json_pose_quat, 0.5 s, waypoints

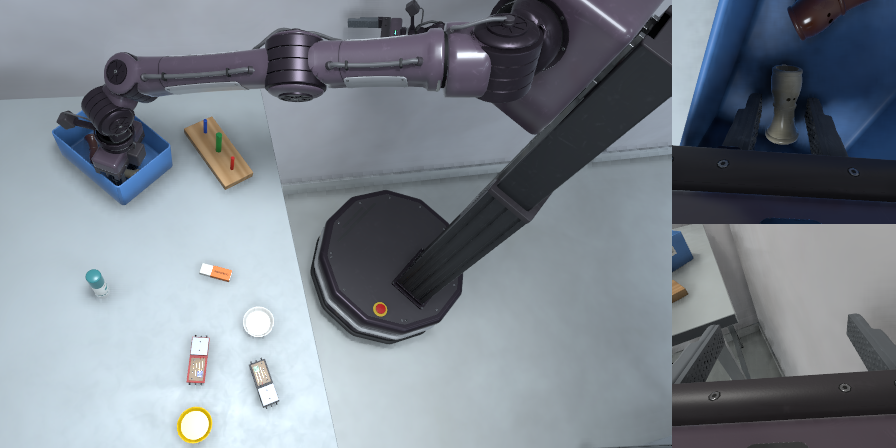R 419 8 118, 79 53 -30, 55 -84 -4, 110. L 524 585 17, -1 -1 -100, 42 -91 0, 38. Camera -1 858 1001, 13 -46 -88, -74 -63 22
{"right": {"position": [0.419, 0.008, 0.118], "rotation": [0.183, -0.777, -0.219, -0.561], "gripper": 0.110}, "left": {"position": [0.524, 0.585, 0.017], "rotation": [0.001, 0.977, 0.215, -0.007], "gripper": 0.038}}

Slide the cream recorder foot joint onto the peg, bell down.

{"right": {"rotation": [0.183, -0.776, -0.219, -0.562]}, "left": {"position": [0.525, 0.585, 0.017], "gripper": 0.003}}
